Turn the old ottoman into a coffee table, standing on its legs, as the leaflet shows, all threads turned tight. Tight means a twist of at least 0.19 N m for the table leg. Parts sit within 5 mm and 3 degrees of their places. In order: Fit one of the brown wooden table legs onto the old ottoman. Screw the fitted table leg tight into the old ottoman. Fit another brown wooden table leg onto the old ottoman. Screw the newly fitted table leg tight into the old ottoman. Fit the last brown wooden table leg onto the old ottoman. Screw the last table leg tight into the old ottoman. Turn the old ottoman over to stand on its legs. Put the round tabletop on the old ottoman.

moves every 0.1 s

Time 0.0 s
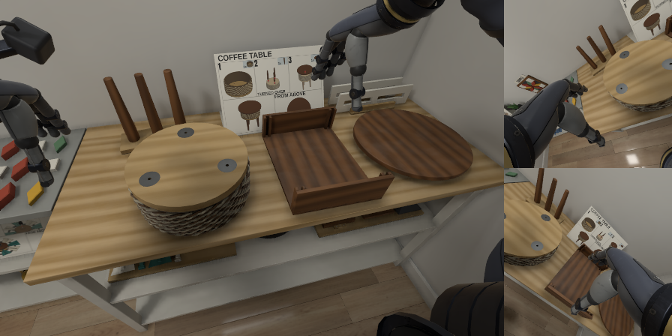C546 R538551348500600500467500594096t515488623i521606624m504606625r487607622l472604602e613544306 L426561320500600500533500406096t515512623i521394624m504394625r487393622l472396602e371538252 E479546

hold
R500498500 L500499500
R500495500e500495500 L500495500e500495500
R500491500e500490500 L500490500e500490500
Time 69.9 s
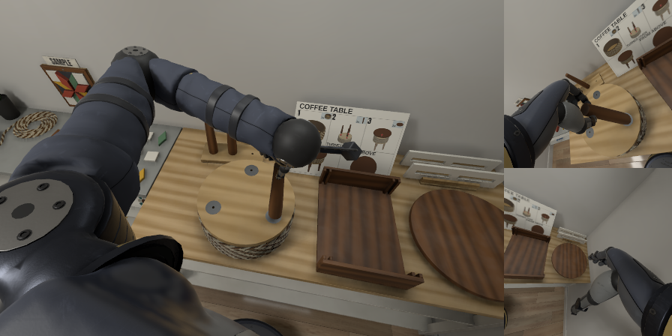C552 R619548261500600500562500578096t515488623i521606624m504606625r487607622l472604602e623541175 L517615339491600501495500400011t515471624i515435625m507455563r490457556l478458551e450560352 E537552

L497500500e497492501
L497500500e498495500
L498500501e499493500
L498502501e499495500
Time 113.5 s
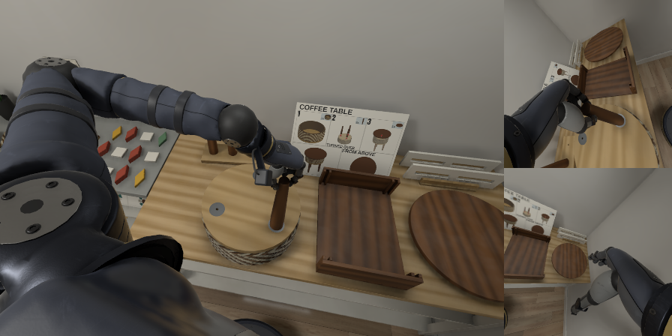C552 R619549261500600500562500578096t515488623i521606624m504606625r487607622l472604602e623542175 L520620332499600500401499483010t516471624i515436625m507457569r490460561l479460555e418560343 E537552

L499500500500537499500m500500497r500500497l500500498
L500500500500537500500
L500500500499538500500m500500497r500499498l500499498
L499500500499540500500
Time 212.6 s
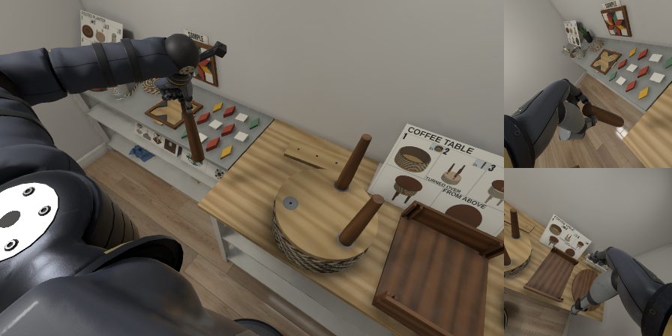C552 R619549261500600500562500578096t515488623i521606624m504606625r487607622l472604602e624541175 L454608393500600500559500419011t515472624i515437625m507455563r490458556l478458551e400553330 E537552

hold
hold
L510499495
L521499489
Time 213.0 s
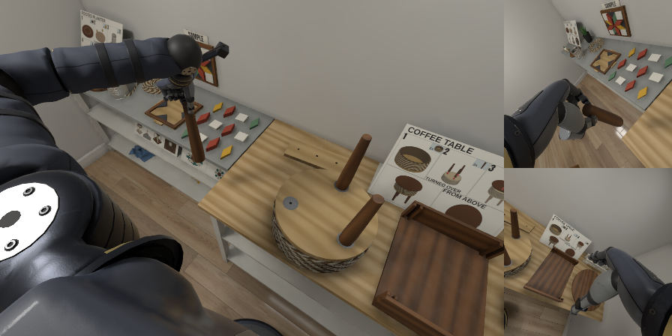C552 R619549261500600500562500578096t515488623i521606624m504606625r487607622l472604602e624541175 L457608391500600500559500419011t515472624i515437625m507455563r490458556l478458551e401553330 E537552

L533499483500501500500t505466485
L542499479
L549500475500501500500
L553500474500501500500
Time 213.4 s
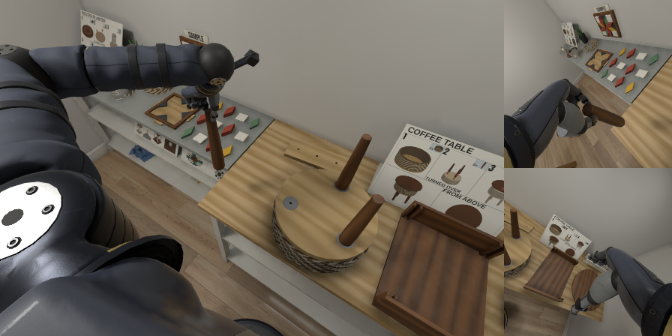C552 R619549261500600500562500578096t515488623i521606624m504606625r487607622l472604602e624541175 L475609382500600500558500418011t516472624i515437625m507455563r490458556l478458551e410553338 E537552

L554499473500502500500e540498526
L553499473e544497525
L552499473499502500500e548499522
L552500473e551500520
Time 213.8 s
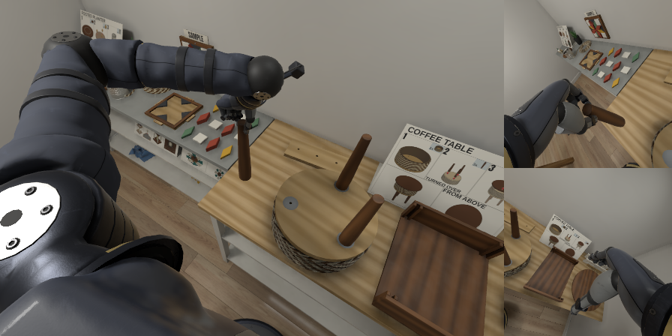C552 R619549261500600500562500578096t515488623i521606624m504606625r487607622l472604602e623541175 L498608370500600500555500417011t516472624i515437625m507455563r490458556l478458551e429553348 E537552

Re500500499 L553500473499502500500e556489516
L553500473500502500500e558477512
L551501475e561470506
L547504476500501500500e557473501
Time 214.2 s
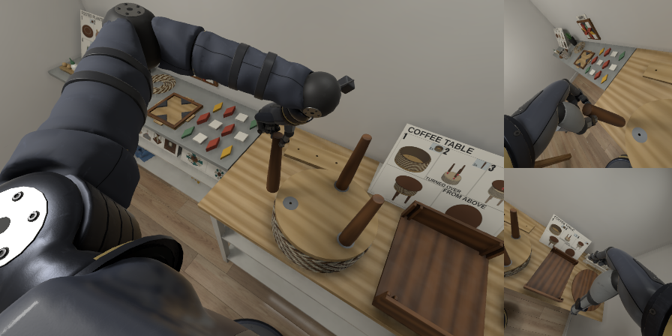C552 R619549261500600500562500578096t515488623i521606624m504606625r487607622l472604602e623541175 L520609358500600500554500416011t516472624i515437625m507455563r490458556l478458551e454545352 E537552

L539506479e549481497
L531508483e540494496
L522508489e527502497
L514507493
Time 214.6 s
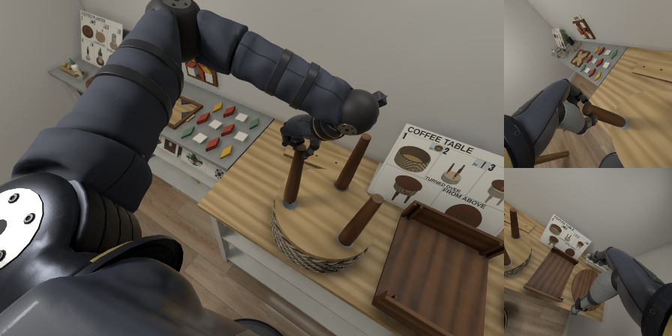C552 R619549261500600500562500578096t515488623i521606624m504606625r487607622l472604602e623541175 L532613351500600500553500415011t516472624i515437625m507455563r490458556l478458551e472541351 E537552

L507504497
hold
hold
L499499499500501500500
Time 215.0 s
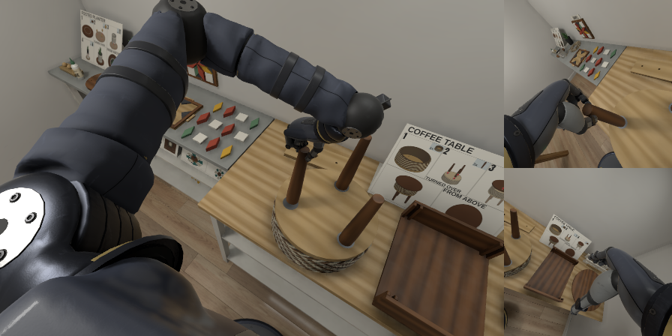C552 R619549261500600500562500578096t515488623i521606624m504606625r487607622l472604602e623541175 L533613351500600500553500415011t516472624i515437625m507455563r490458556l478458551e474541350 E537552

hold
L500500500
hold
hold
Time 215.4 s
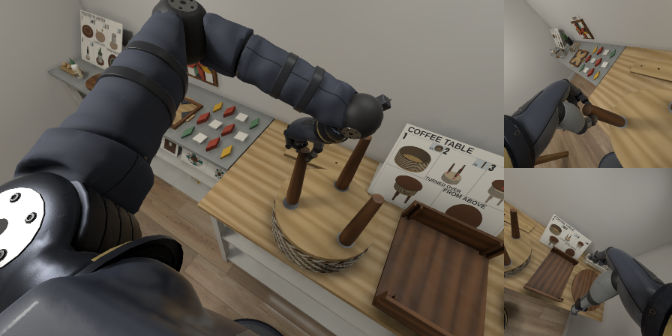C552 R619549261500600500562500578096t515488623i521606624m504606625r487607622l472604602e623541175 L533614351500600500553500415011t516472624i515437625m507455563r490458556l478458551e474541350 E537552

hold
hold
L499501500
L498502500t503467486
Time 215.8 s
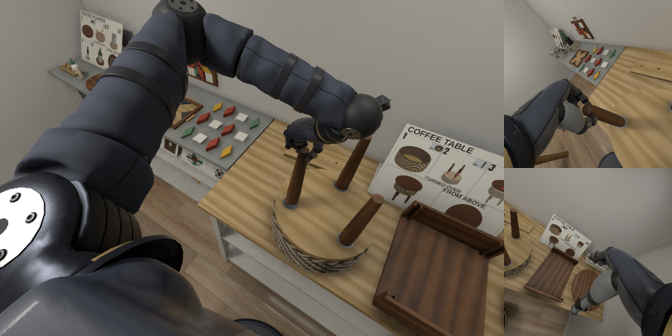C552 R619549261500600500562500578096t515488623i521606624m504606625r487607622l472604602e623541175 L533614351500600500553500415011t516472624i515437625m507455563r490458556l478458551e474542350 E537552

L498502500
L499503500
L499504500
L499505500
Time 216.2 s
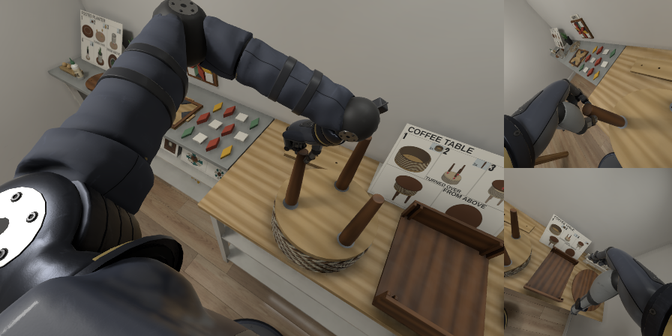C552 R619549261500600500562500578096t515488623i521606624m504606625r487607622l472604602e623541175 L533616351500600500553500415011t516472624i515437625m507455563r490458556l478458551e474542351 E537552

L500505500
L500504500
L500504500
L500503500
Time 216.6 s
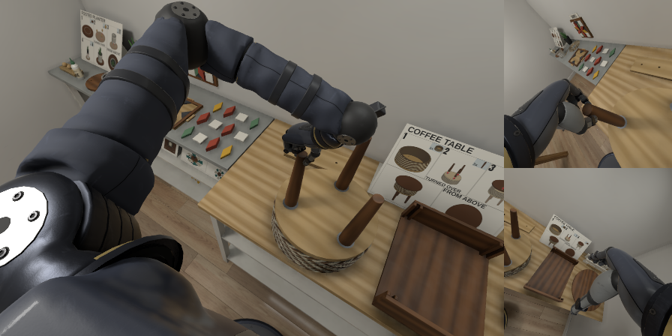C552 R619549261500600500562500578096t515488623i521606624m504606625r487607622l472604602e623541175 L533618351500600500553500415011t516472624i515437625m507455563r490458556l478458551e474544351 E537552

hold
L499500500
hold
hold
L500500500500507500500
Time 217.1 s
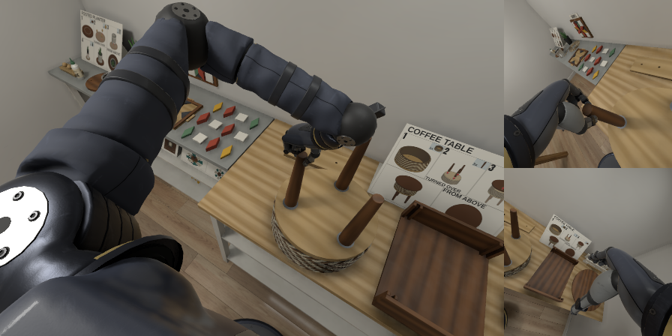C552 R619549261500600500562500578096t515488623i521606624m504606625r487607622l472604602e623541175 L533618351500600500552500414011t516472624i515437625m507455563r490458556l478458551e474544351 E537552

L501500500500517500500
L501500500500532499500e479491502
L501500500500545499500
L501500500500550500500e457492502
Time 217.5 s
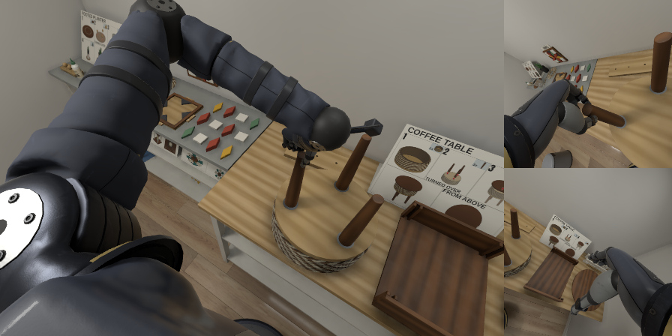C552 R619549261500600500562500578096t515488623i521606624m504606625r487607622l472604602e624541175 L533618351500600500502500400011t516472624i515437625m507455563r490458556l478458551e466542352 E537552

L500500500500551500500
L500500500500551500500e453496496
L500500499500550500500
L500500499499548500500
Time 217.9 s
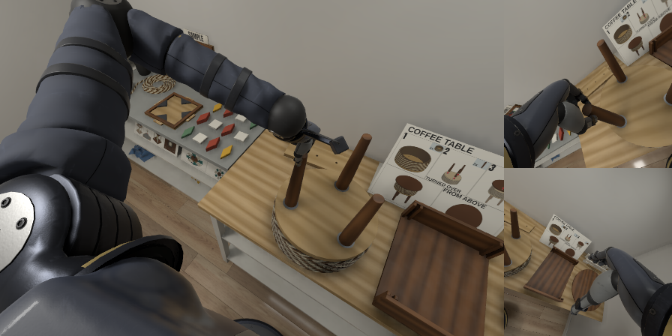C552 R619549261500600500562500578096t515488623i521606624m504606625r487607622l472604602e623541175 L533618351499600500433500426011t516472624i515437625m507455563r490458556l478458551e446539351 E537552

L500500499499546500500e471494493
L499500499499539499500e485486494
L499500499499530499500
L499500499499524500500e501486497
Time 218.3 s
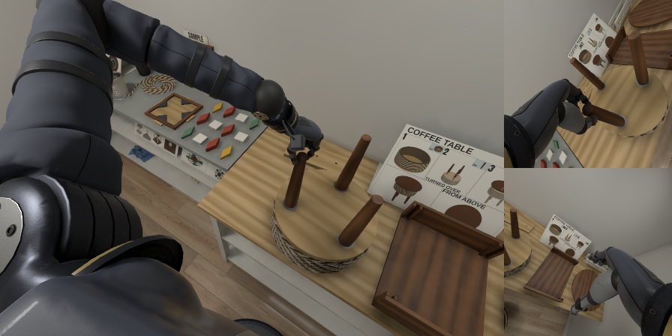C552 R619549261500600500562500578096t515488623i521606624m504606625r487607622l472604602e623541174 L533619351500600500405500470011t516472624i515437625m507455563r490458556l478458551e438536349 E537552

L499500499499523500500
L499500499500523500500t502467486e500501500
L499500500500523500500e494518502
L499500500500524500500
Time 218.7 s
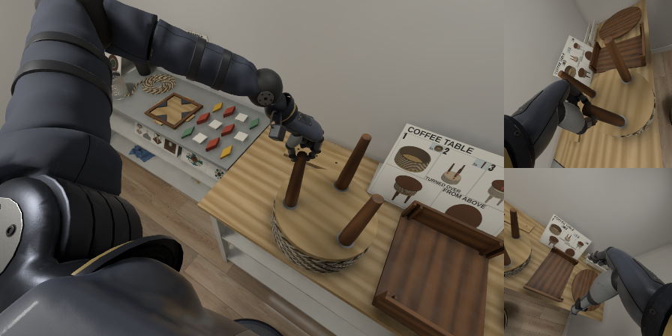C552 R619549261500600500562500578096t515488623i521606624m504606625r487607622l472604602e623541175 L534618351500600500400500504011t516472624i515437625m507455563r490458556l478458551e438536349 E537552

L499500500500525500500
L499500500500527500500
L499500500499533501500
L498500500500538501500
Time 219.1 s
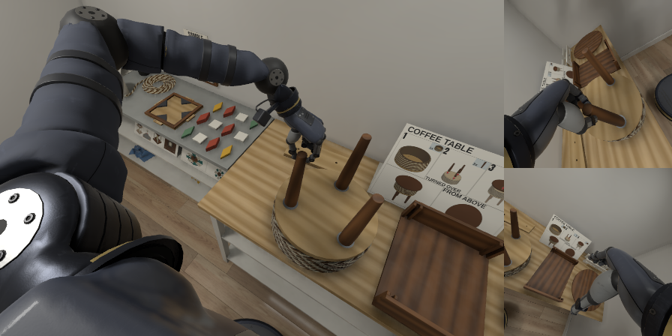C552 R619549261500600500562500578096t515488623i521606624m504606625r487607622l472604602e623541175 L534618351500600500411500546011t516472624i515437625m507455563r490458556l478458551e439545351 E537552

L498500500500544500500
L498500500500549500500e537512507
L499500500500551501500
L499500501500551501500e549503503
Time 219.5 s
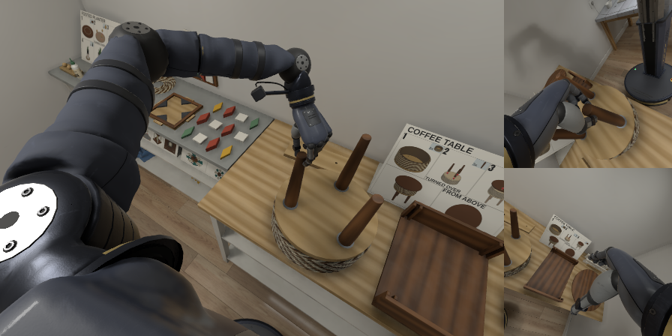C552 R619549261500600500562500578096t515488623i521606624m504606625r487607622l472604602e623541175 L534619351500600500463500593011t516472624i515437625m507455563r490458556l478458551e453551353 E537552

L499500501500551501500
L499500501501551501500
L499500501501551501500e544499495
L499500501501551500500
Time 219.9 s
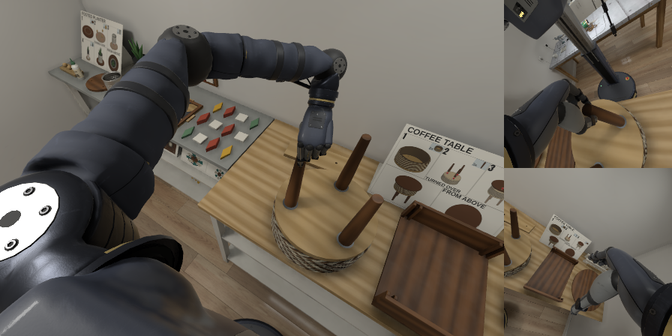C552 R619549261500600500562500578096t515488623i521606624m504606625r487607622l472604602e623541175 L533619351500600500528500596011t516472624i515437625m507455563r490458556l478458551e472552352 E537552

L499500501500546500500e532496494
L499500502500537501500
L500500502501523501500
hold
